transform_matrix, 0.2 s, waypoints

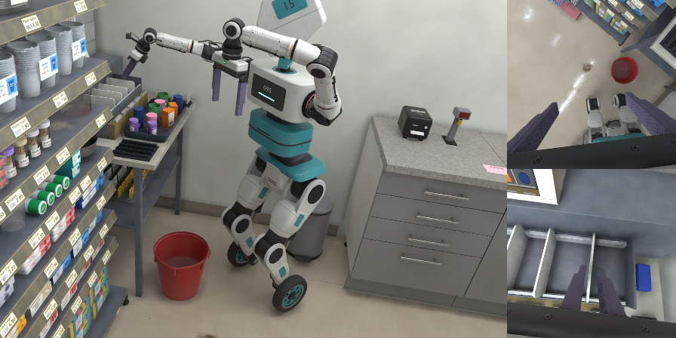R 389 -811 180, 35 -37 -86, -73 -68 0, 22. L 428 107 381, 0 0 -100, 0 -100 0, 128. Base. Camera 1307 1252 952, -59 -64 -49, -78 62 12
right matrix: 0.588 -0.731 0.348 0.389 -0.631 -0.683 -0.368 -0.811 0.506 -0.004 -0.862 0.180; gripper: 0.022
left matrix: 1.000 0.001 0.000 0.428 0.001 -1.000 -0.001 0.107 0.000 0.001 -1.000 0.381; gripper: 0.128
base: 0.000 0.000 0.000

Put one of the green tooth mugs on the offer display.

right matrix: 0.496 -0.813 0.305 0.367 -0.695 -0.582 -0.423 -0.801 0.521 -0.002 -0.853 0.191; gripper: 0.062
left matrix: 1.000 0.001 0.000 0.428 0.001 -1.000 -0.002 0.107 0.000 0.002 -1.000 0.381
